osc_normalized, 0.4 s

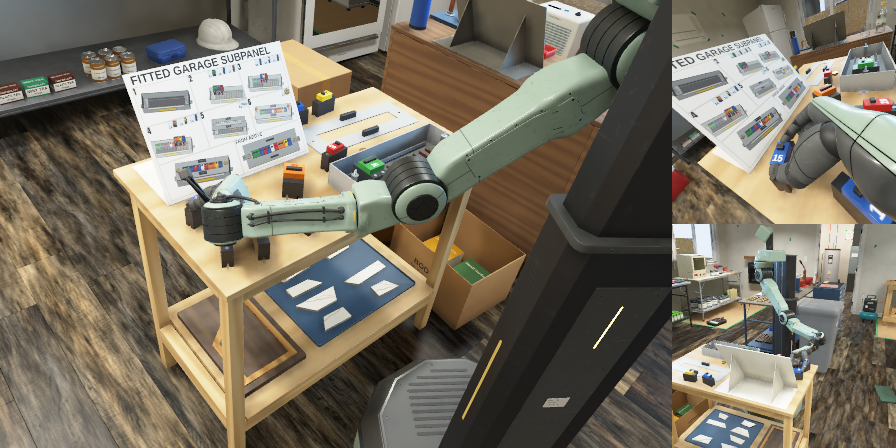R 246 701 72, 54 59 -60, 74 -67 1, 23, tips 20 26 148, 21 83 150, 8 52 85, -13 48 75. Base. Camera -681 572 797, 75 -14 -64, -9 -99 10

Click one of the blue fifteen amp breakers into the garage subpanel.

[0.060, -0.154, 0.162, 0.004, 0.000, 0.128, 0.86, 0.000, 0.015, -0.003, -0.005, -0.007, 0.002, 0.000, 0.001, -0.025, 0.000, 0.006, -0.018, 0.000, 0.000, 0.000]
